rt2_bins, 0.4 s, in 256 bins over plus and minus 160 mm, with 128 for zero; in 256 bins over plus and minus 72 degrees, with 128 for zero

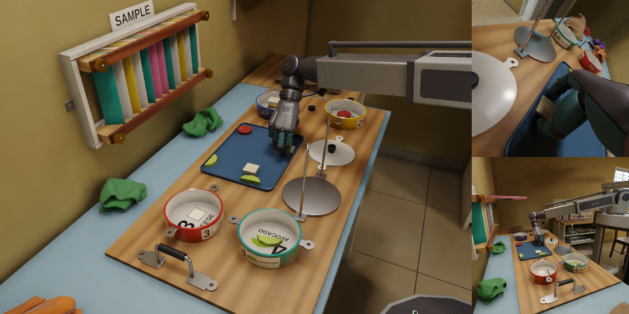R 561 -367 31, 0 0 -100, 29 96 0, 49, tips 15 16 122, 24 79 123, 7 80 123, -9 31 78, -18 32 70. Base. Camera 629 539 640, 8 -81 -58, -100 -8 -2

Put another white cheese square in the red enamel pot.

0 128 128 128 128 128 128 158 128 130 128 128 122 128 128 121 128 128 128 128 128 128 128 128 128 128
